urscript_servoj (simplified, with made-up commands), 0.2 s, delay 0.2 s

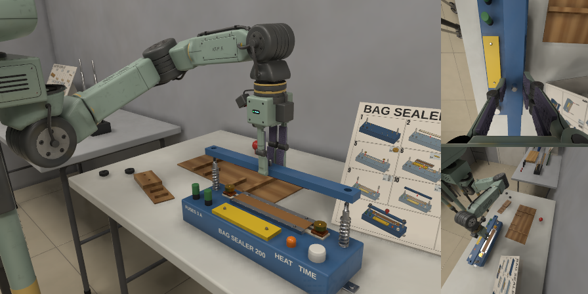R joints -6 110 80 99 -112 -96 -7, 557 -359 177, 0 0 -100, 100 0 0, 30. Torso joints 604. Base. Camera 17 -796 462, 64 69 -33, 73 -69 -4
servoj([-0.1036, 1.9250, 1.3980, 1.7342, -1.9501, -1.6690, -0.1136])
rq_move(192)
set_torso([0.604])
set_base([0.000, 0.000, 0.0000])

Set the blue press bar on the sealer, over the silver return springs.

servoj([-0.1067, 1.8939, 1.4210, 1.7622, -1.9168, -1.6445, -0.1256])
rq_move(208)
